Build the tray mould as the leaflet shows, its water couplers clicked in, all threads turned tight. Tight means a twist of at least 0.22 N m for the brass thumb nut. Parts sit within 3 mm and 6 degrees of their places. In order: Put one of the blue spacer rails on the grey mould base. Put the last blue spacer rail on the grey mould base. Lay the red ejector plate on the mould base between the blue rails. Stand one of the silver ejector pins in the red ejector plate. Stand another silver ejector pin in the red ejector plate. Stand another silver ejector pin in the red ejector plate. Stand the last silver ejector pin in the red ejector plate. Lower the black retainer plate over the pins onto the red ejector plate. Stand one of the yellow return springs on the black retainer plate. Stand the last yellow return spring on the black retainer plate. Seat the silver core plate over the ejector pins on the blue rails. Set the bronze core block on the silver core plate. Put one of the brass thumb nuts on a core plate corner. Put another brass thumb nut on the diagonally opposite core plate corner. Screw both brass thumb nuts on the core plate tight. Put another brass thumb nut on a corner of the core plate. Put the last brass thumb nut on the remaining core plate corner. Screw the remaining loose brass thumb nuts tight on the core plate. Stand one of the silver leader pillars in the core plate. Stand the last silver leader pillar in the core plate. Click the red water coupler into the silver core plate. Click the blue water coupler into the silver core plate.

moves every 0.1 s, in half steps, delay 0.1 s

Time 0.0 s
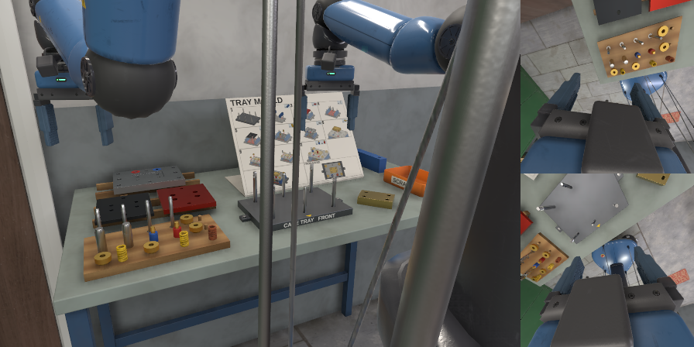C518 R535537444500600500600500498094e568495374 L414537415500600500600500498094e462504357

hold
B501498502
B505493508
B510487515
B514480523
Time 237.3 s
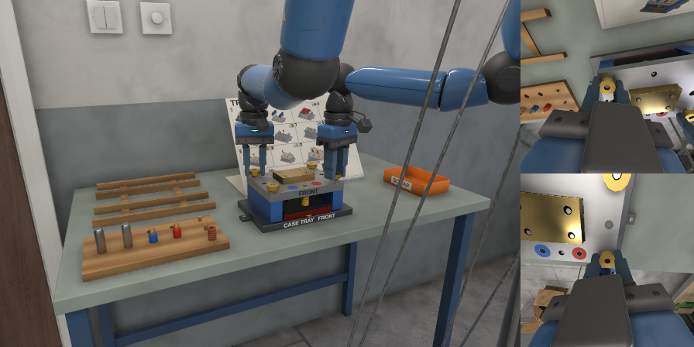C518 R545571462500600500584500554028e612509419 L495571470500600499600500494028e516503394

R500500500500608500500 L500502504500610500500
R500500500500608500500 L500502504500612500500
R500500500500608500500 L500502504503612499500
R500500500500608500500 L500502504501612498500
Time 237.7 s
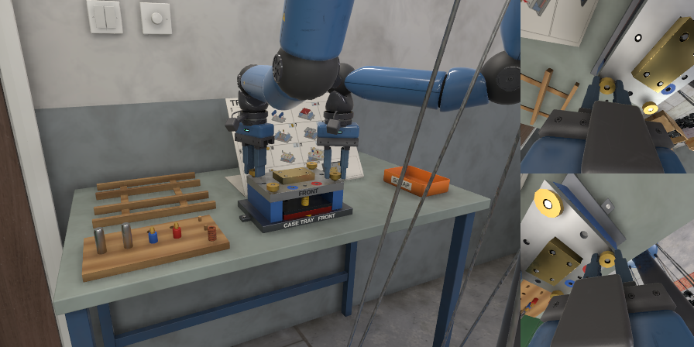C518 R545571462500600500597500476028e612509419 L495571470499600499563500422028e516503394

R500500500500608500500 L500500504500612500500
R500500500500608500500 L500500504500612500500
R500500500500606500500 L501500503500610500500
R500500500500606500500 L501500503500610500500
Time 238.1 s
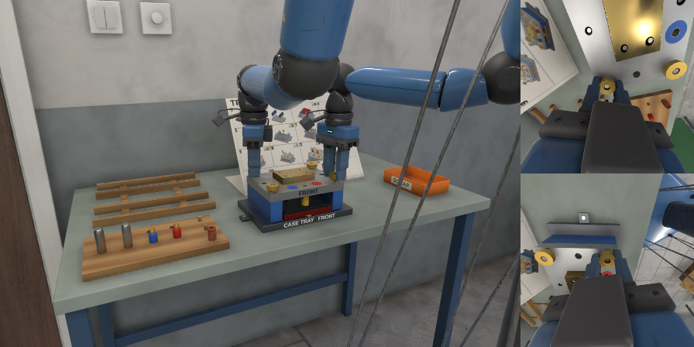C518 R545571462500600500549500413028e612509419 L495572470500600500484500401028e516503394

R500500500500608500500 L501500503500612500500
R500500500500600500500 L501500503500604500500
R500500500500562500500 L501500503500564500500
R500500500500522500500 L501500503500524500500
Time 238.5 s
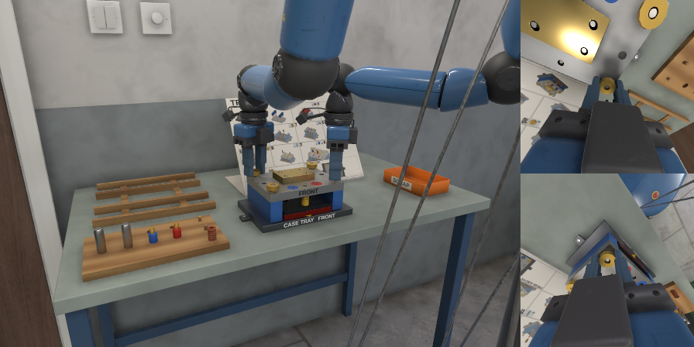C518 R545571462500600500472500404028e612509419 L495572470500600500418500443028e516503394

hold
hold
R500500500500500500510 L499500502500500500510
R500500500500500500509 L499500502500500500509
hold
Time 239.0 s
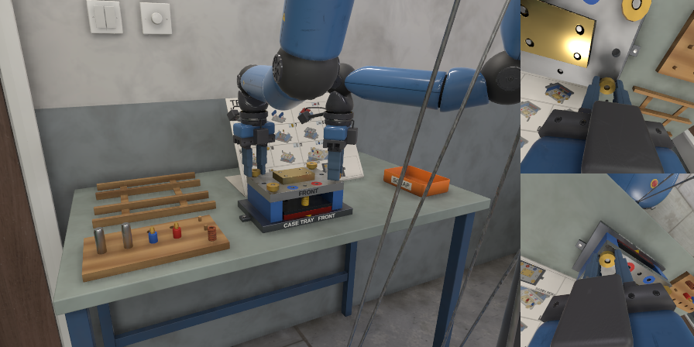C518 R545571462500600500463500407028e612509419 L495572470500600500412500452028e516503394

hold
R500500500500492500500 L500500500500492500500
R500500500500454500500 L501500498500454500500
R500500500500414500500 L501500498500414500500
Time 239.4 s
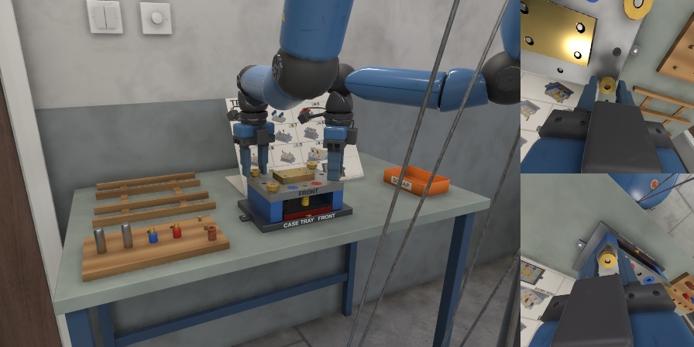C518 R545571462500600500465500406037e612509419 L495572471500600500413500450037e516503394

R500498500500396500500 L501498498500396500500
R500498500500392500500 L500498500500392500500
R500500500500392500500 L500500500500392500500
R500500500500392500500 L500500500500392500500
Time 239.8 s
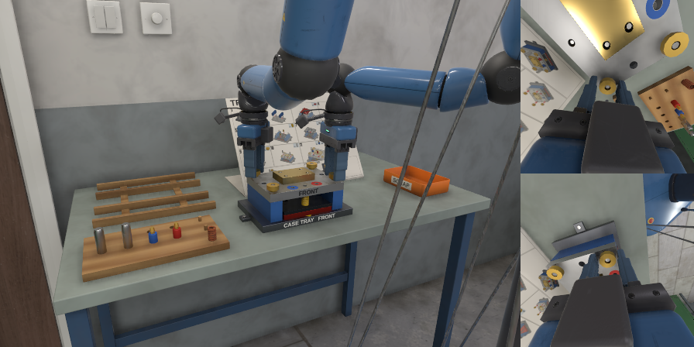C518 R545571462500600500546500411037e612509419 L495572471500600500479500402037e516503394

R500500500500392500500 L500500500500392500500
R501500498500392500500 L500500500500392500500
R503500499500392500500 L500500500500392500500
R500498500500392500500 L500498500500392500500
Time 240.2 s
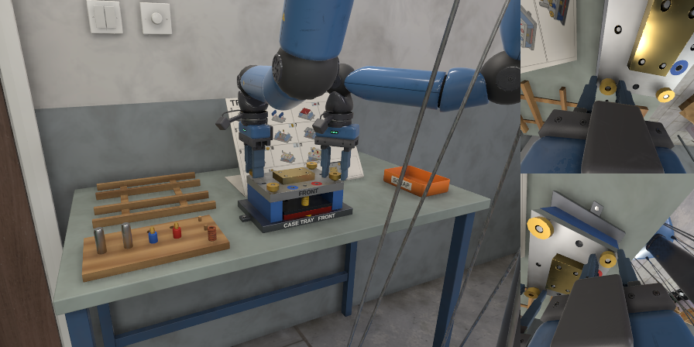C518 R545571462500600500593500463037e612509418 L495572471500600500548500412037e516503394

R500498500500392500500 L500498500500392500500
R500500500500392500500 L500500500500392500500
R500500500500392500500 L500500500500392500500
R500500500500392500500 L500500500500392500500
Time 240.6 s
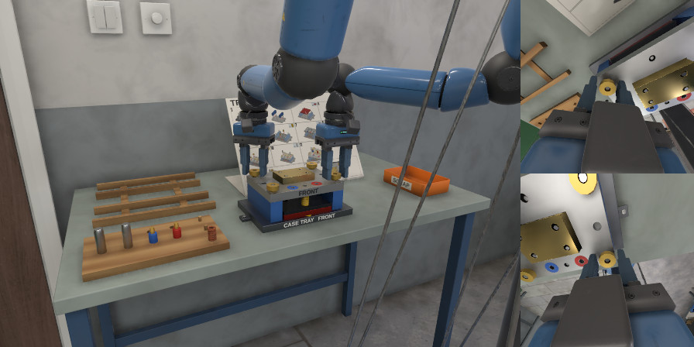C518 R545571462500600500590500543037e612509418 L495572471500600500597500476037e516503394

R500500500500392500500 L501500498500392500500
R500500500501392498500 L501500498500392500500
R500500500501392498500 L500500500500392500500
R500500500500392500500 L500498500500392500500
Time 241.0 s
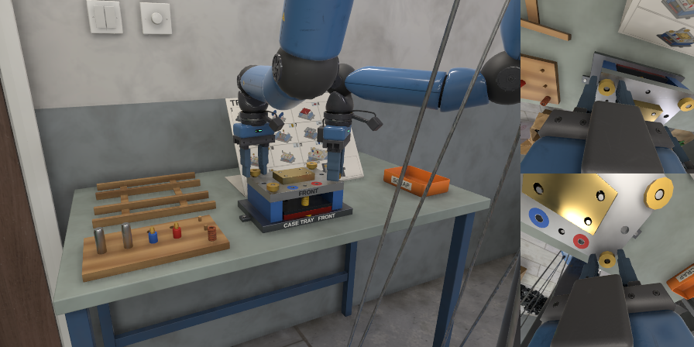C518 R545571462500600500530500596037e612509419 L495572471500600499584500555037e516503394

R500498500500390500500 L500498500502392501500
R501498498500392500500 L500500500502392501500
R501500498500392500500 L500500500501392498500
R500500500500392500500 L500500500501392498500
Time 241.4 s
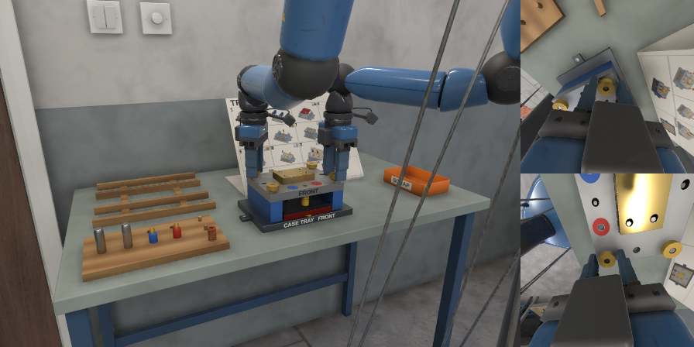C518 R545571462500600500450500587037e612509418 L495572471500600500517500598037e516503394

R500500500500392500500 L500500500500392500500
R500500500500392500500 L501500498500392500500
R500500500500392500500 L502498501500392500500
R500500500500392500500 L500498500500392500500
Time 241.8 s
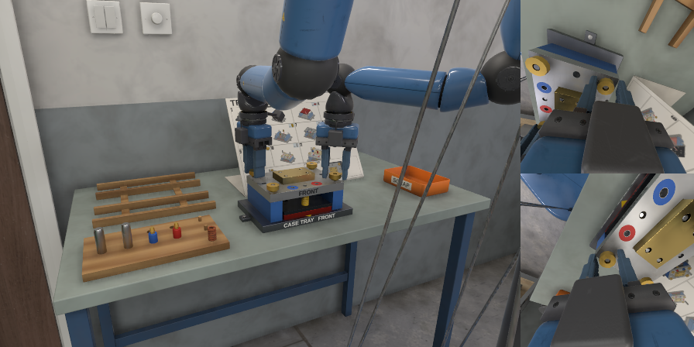C518 R545571462500600500403500522037e612509418 L495572471500600500440500580037e516503394

R500498500500392500500 L500498500500392500500
R500498500500400500500 L501500498500398500500
R500500500500438500500 L500500500500436500500
R501500498500478500500 L500500500
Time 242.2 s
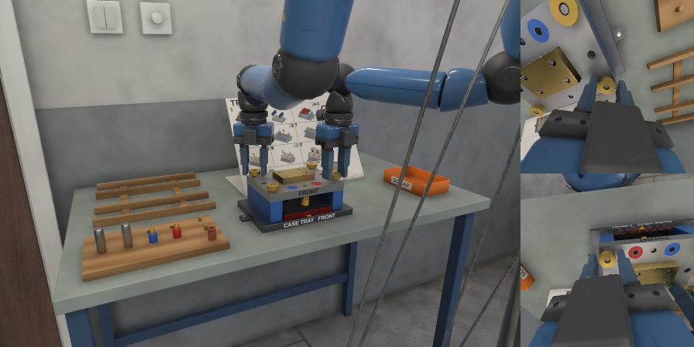C518 R545571462500600500416500446037e612509419 L495572471500600500401500512037e516503394

hold
R500500500500500500481 L500500500500500500481
hold
hold
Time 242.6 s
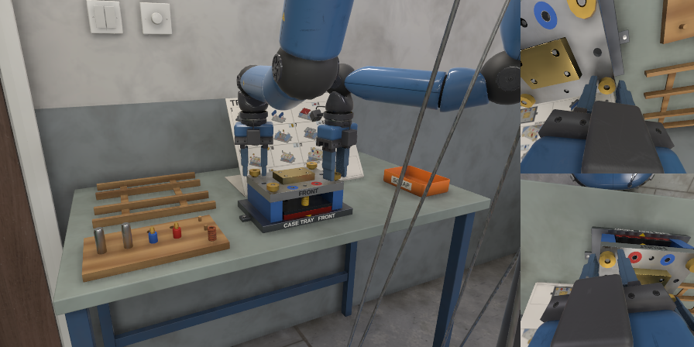C518 R545571462500600500422500437037e612509419 L495572471500600500400500502037e516503394

hold
hold
hold
R500498500500508500500 L500498500500508500500
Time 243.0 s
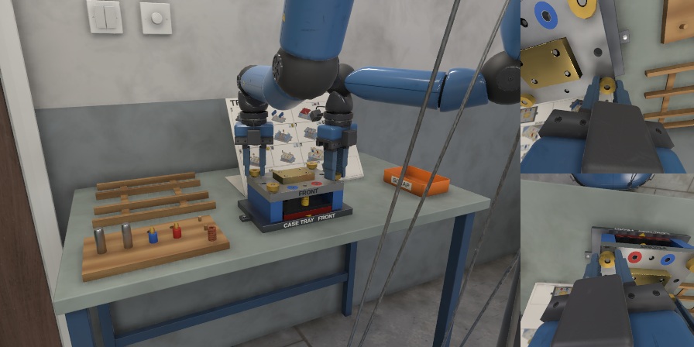C518 R545571462500600500422500438028e612509419 L495572471500600500400500502028e516503394

R500498500500546500500 L500498500500546500500
R500498500500586500500 L498500499500588500500
R500498500500604500500 L498500499500606500500
R500498500500608500500 L498500499500610500500
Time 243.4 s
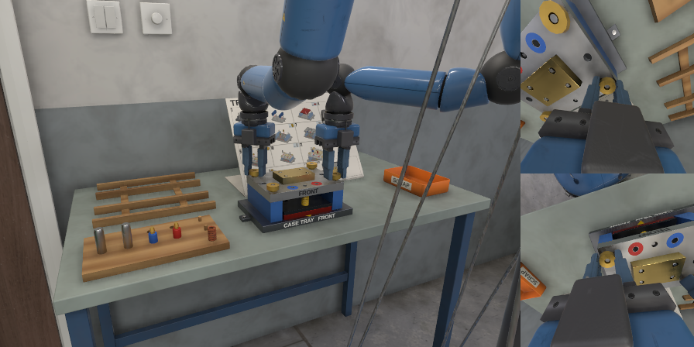C518 R545571462500600500403500477028e612509419 L495572471500600500411500545028e516503394

R500498500500608500500 L497500501500608500500
R500498500500608500500 L497500501500610500500
R500498500500608500500 L496500500502610501500
R500498500500610500500 L495500502502610501500
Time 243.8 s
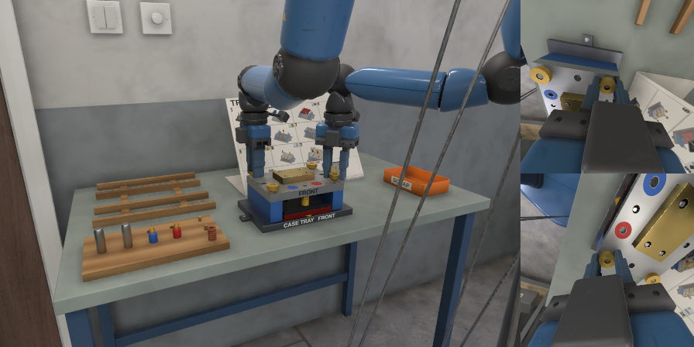C518 R545571462500600500417500555028e612509419 L495572470500600500472500596028e516503394

R500498500500610500500 L495500502500610500500
R500498500500608500500 L496500503502610501500
R500498500500608500500 L496500505502610501500
R500498500500608500500 L496500505500608500500
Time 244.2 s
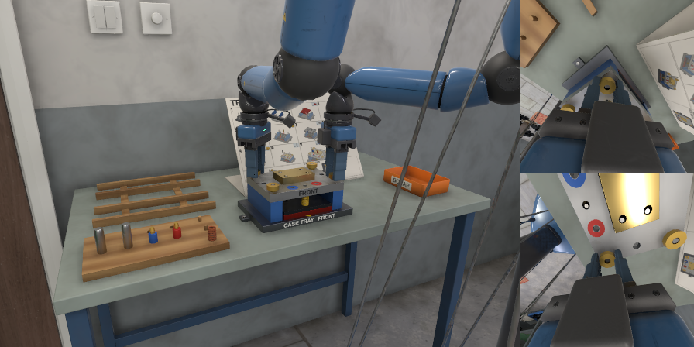C518 R545571462500600500484500599028e612509419 L495572470500600500552500585028e516503394

R500498500500608500500 L496500505502610501500
R500498500500608500500 L497500507502610501500
R500498500500608500500 L497500507502608501500
R500498500500608500500 L497500507502610501500
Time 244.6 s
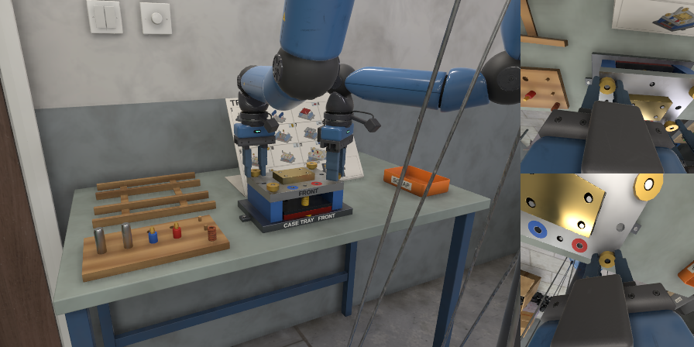C518 R545571461500600500562500579028e612509418 L495572470500600499598500519028e516503394

R500498500500608500500 L499500506502610501500
R500498500500608500500 L499500506502610501500
R500498500500608500500 L499500506503610499500
R500498500500608500500 L501500507503610499500
